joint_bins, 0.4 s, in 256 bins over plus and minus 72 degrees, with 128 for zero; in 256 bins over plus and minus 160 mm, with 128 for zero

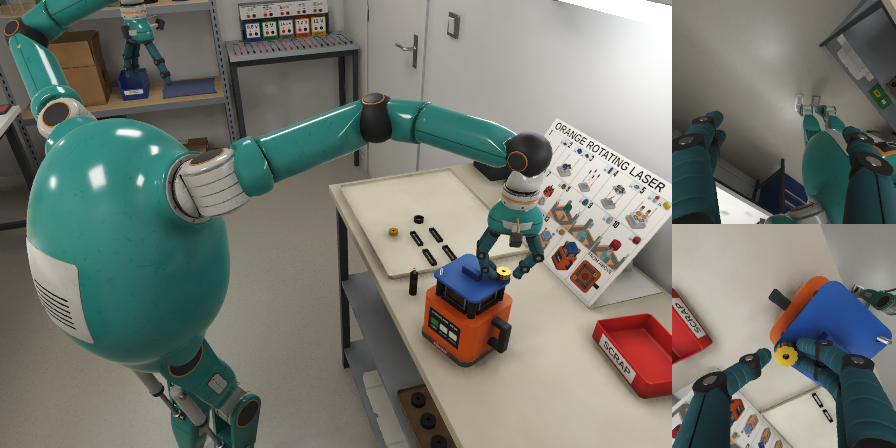R joints 101 48 106 75 78 90 -32, 270 -701 184, 0 0 -100, -36 93 0, 27, tips 0 -23 145, 12 22 146, -12 22 147. L joints 129 94 -79 114 -51 111 -36, 300 300 391, 0 0 -100, 0 -100 0, 126, tips 0 75 145, 12 -74 147, -12 -74 147. Torso joints 484. Base. Camera -486 -869 772, 67 49 -55, 57 -82 -3

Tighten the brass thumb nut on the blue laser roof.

133 129 132 128 122 123 46 55 128 128 128 128 128 128 128 128 128 128 128 128 128 128 128 128 255 128 128 128 128 128 128 128 128 128 128 128 128 128
